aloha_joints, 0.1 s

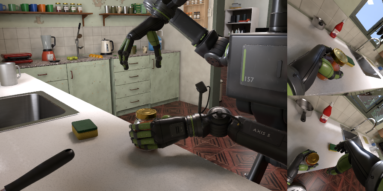R joints 137 33 -112 104 93 -92 94, 476 -169 235, -3 -2 -100, 85 -53 -1, 78, tips 15 0 125, 21 93 126, 4 93 126, -12 94 122, -27 93 108. L joints 50 19 -71 104 -6 -39 140, 506 -144 59, 18 -96 -23, -98 -18 -3, 56, tips 17 -5 124, 21 -76 125, 4 -77 125, -13 -81 121, -28 -83 109. Torso joints 387. Camera 915 408 333, -59 -77 -26, -79 61 -2
[0.866, 0.327, -1.245, 1.817, -0.111, -0.683, 2.440, 0.59, 0.017, -0.005, 0.124, 0.021, -0.076, 0.125, 0.004, -0.077, 0.125, -0.013, -0.081, 0.121, -0.028, -0.083, 0.109, 2.396, 0.571, -1.962, 1.818, 1.617, -1.604, 1.642, 0.82, 0.015, 0.000, 0.125, 0.021, 0.093, 0.126, 0.004, 0.093, 0.126, -0.012, 0.094, 0.122, -0.027, 0.093, 0.108, 0.387]

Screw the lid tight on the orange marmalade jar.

[0.865, 0.326, -1.245, 1.816, -0.110, -0.681, 2.440, 0.92, 0.016, 0.008, 0.124, 0.021, -0.102, 0.124, 0.004, -0.098, 0.125, -0.013, -0.097, 0.121, -0.028, -0.098, 0.106, 2.397, 0.571, -1.962, 1.819, 1.618, -1.605, 1.643, 0.82, 0.015, 0.000, 0.125, 0.021, 0.093, 0.126, 0.004, 0.093, 0.126, -0.012, 0.094, 0.122, -0.027, 0.094, 0.107, 0.387]
